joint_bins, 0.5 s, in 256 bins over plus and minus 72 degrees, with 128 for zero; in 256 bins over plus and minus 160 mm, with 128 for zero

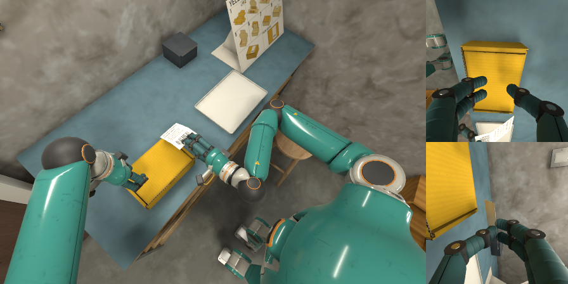R joints 89 37 -67 132 -4 -115 85, 527 -44 999, 97 -5 -23, 23 -1 97, 0, tips 0 -7 145, 12 5 146, -12 6 146. L joints 133 58 -103 77 128 -75 -143, 580 130 991, -3 -24 -97, 100 -5 -2, 30, tips 0 24 145, 12 -23 147, -12 -23 146. Torso joints 407. Base. Camera 355 146 1552, 19 -39 -90, -78 -62 11

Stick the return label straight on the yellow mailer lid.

121 96 136 105 107 128 108 0 128 128 128 128 128 128 128 128 128 128 128 128 128 128 128 128 59 128 128 128 128 128 128 128 128 128 128 128 128 128
